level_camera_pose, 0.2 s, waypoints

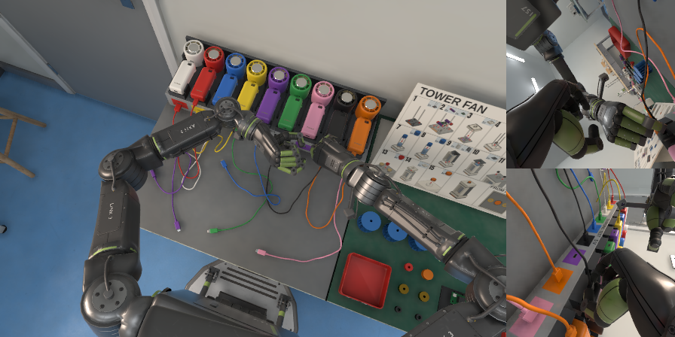R 218 855 351, 26 65 72, -95 6 30, 2, tips 18 34 107, 19 57 109, 6 45 63, -10 43 56, -22 42 51. L 140 764 298, 100 3 3, -3 0 100, 15, tips 17 -26 107, 18 -68 107, 7 -43 74, -10 -41 66, -21 -39 60. Base. Camera 951, 1 95 32, 100 -1 0
R555714338526565572405506530002t500500500i500500500m500500500r500500500l500500500 L535691324600503503497500600015t500500500i500500500m500500500r500500500l500500500 B500500500

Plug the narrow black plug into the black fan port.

R555714338526565571405506529000t500508496i502492495 L531692324599511508491502600014t500499500m500500499l500500499
